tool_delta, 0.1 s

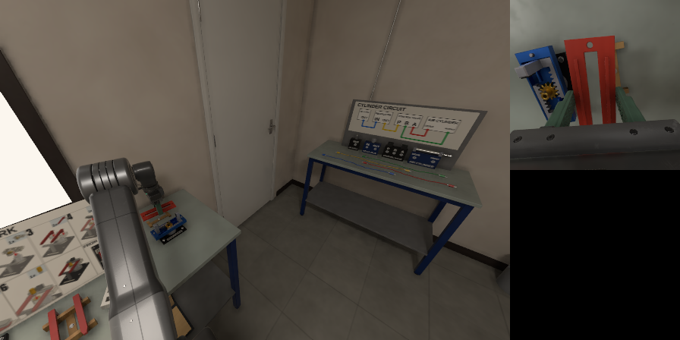R -488 611 680, 0 100 0, -68 0 74, 57. Base. Camera 713, 0 49 87, 100 0 0

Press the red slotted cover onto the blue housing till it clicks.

R494444478501500491491 B500500500
